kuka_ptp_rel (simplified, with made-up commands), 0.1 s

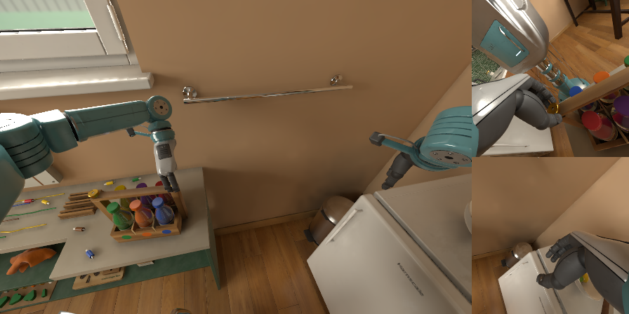R joints 102 64 -98 122 55 -92 97, 468 -336 291, 0 0 -100, 77 -64 0, 40, tips 15 20 124, 21 74 126, 4 74 125. L joints 89 40 -98 72 121 -97 -120, 441 256 201, 0 0 -100, 87 49 0, 23, tips 15 -27 124, 21 -66 125, 4 -64 125. Torso joints 382. Base. Camera 126 11 643, 72 10 -69, 14 -99 0

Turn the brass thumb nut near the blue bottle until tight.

R: GRIP(40.0)
L: PTP_REL {A1 -0.62, A2 3.50, A3 0.94, A4 3.31, A5 0.76, A6 5.63, A7 8.31}
L: GRIP(29.3)
L: SET_middle({middle_x -0.4, middle_y -1.3, middle_z 0.0})
